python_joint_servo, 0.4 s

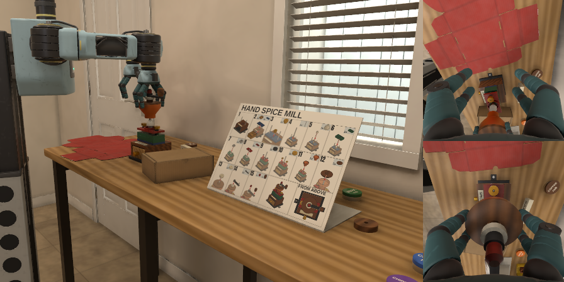R joints 88 -1 -87 84 -92 93 -119, 404 98 230, 0 0 -100, 92 39 0, 76, tips 19 -45 131, 19 47 131, -19 47 131, -19 -45 131. L joints 86 79 -80 129 -87 95 61, 369 286 251, 0 0 -100, 98 18 0, 70, tips 19 43 131, 19 -43 131, -19 -42 131, -19 43 131. Torso joints 818. Base. Camera 148 -1403 406, 32 92 -21, 95 -33 1
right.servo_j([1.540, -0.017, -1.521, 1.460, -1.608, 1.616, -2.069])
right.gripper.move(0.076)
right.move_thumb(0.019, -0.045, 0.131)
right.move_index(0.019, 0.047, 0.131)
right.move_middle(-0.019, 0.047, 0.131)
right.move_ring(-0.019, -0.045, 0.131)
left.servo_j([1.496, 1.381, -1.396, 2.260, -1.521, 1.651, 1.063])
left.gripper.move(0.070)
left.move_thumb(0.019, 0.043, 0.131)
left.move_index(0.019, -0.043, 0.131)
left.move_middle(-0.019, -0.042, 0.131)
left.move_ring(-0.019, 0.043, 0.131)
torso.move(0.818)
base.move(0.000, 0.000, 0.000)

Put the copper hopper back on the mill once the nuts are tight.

right.servo_j([1.516, -0.020, -1.545, 1.456, -1.629, 1.589, -2.069])
right.gripper.move(0.061)
right.move_thumb(0.018, -0.017, 0.128)
right.move_index(0.027, 0.005, 0.122)
right.move_middle(-0.011, 0.004, 0.122)
right.move_ring(-0.017, -0.005, 0.122)
left.servo_j([1.496, 1.381, -1.396, 2.261, -1.521, 1.651, 1.063])
left.move_thumb(0.019, 0.044, 0.131)
left.move_ring(-0.019, 0.042, 0.131)
